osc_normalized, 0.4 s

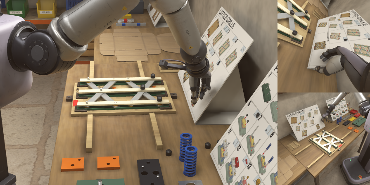R 428 -407 88, 0 0 -100, 100 0 0, 26, tips 12 20 105, 20 59 105, 5 59 105, -8 34 55. Base. Camera -737 -766 628, 83 39 -40, 43 -90 1

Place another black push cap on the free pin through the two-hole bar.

[-0.328, -0.362, -0.013, 0.010, 0.003, 0.001, 0.35, 0.000, 0.000, 0.000, 0.000, 0.000, 0.000, 0.000, 0.000, 0.000, 0.000, 0.000, 0.000, 0.000, 0.000, 0.000]
